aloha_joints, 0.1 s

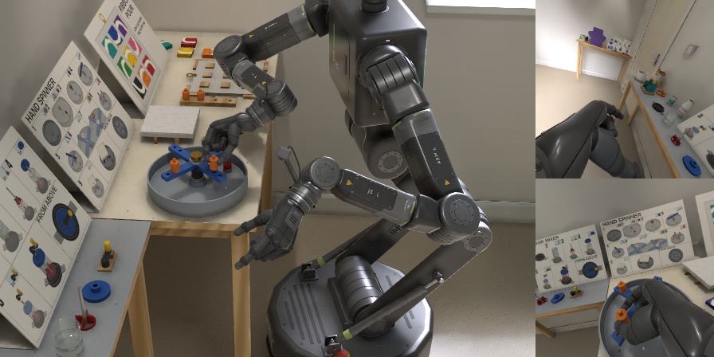R joints 65 11 -92 119 3 -98 150, 417 104 121, 43 63 -64, 83 -56 0, 8, tips 16 30 124, 16 62 125, 7 45 62, -10 43 56, -22 41 51. L joints -21 47 29 131 11 -70 116, 411 498 164, 82 -10 -57, -12 -99 0, 60, tips 15 4 124, 15 -98 125, 6 -43 75, -10 -40 66, -21 -39 60. Torso joints 282. Base. Camera 571 1677 1162, -15 -81 -57, -98 18 0
[-0.358, 0.815, 0.499, 2.291, 0.187, -1.217, 2.024, 0.63, 0.015, 0.004, 0.124, 0.015, -0.098, 0.125, 0.006, -0.043, 0.075, -0.010, -0.040, 0.066, -0.021, -0.039, 0.060, 1.140, 0.185, -1.610, 2.071, 0.051, -1.714, 2.627, 0.09, 0.016, 0.030, 0.124, 0.016, 0.062, 0.125, 0.007, 0.045, 0.062, -0.010, 0.043, 0.056, -0.022, 0.041, 0.051, 0.282, 0.000, 0.000, 0.000]

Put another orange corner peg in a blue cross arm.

[-0.358, 0.815, 0.499, 2.291, 0.187, -1.217, 2.024, 0.63, 0.015, 0.004, 0.124, 0.015, -0.098, 0.125, 0.006, -0.043, 0.075, -0.010, -0.040, 0.067, -0.021, -0.039, 0.060, 1.136, 0.184, -1.612, 2.061, 0.047, -1.705, 2.627, 0.00, 0.017, 0.043, 0.121, 0.018, 0.050, 0.121, 0.007, 0.045, 0.062, -0.010, 0.044, 0.055, -0.021, 0.041, 0.051, 0.282, 0.000, 0.000, 0.000]
